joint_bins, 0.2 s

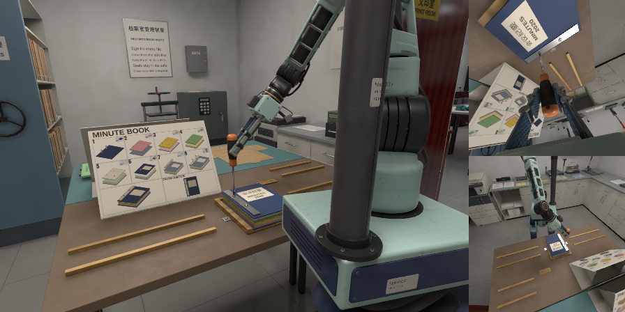R joints 29 17 36 124 42 45 -113, 411 198 214, 1 63 -78, -100 5 2, 31. Torso joints 404. Base. Camera -381 355 411, 95 -18 -27, -20 -98 -3

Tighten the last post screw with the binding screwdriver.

132 114 131 145 152 111 132 1 128 128 128 128
